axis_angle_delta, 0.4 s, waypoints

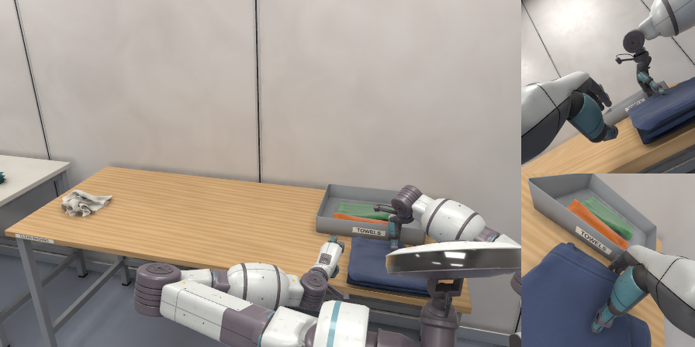R 915 83 859, -14 -1 -99, 99 4 -14, 119, tips 21 -13 152, 30 129 154, 5 130 154. L 689 270 911, 79 -7 -61, -61 5 -79, 49, tips 21 -24 153, 30 -92 155, 6 -93 155. Base. Camera -630 129 1799, 88 27 -40, 28 -96 -2

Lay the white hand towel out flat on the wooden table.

right position: 1.3 -0.1 2.8; rotation: -0.17 -0.87 0.46 0.1; thumb: 0.0 0.0 0.0; index: 0.0 -0.2 0.1; middle: 0.0 -0.2 0.1
left position: 0.0 0.0 0.0; thumb: 0.0 -0.1 0.0; index: 0.0 0.0 0.0
base: 0.0 0.0 0.0
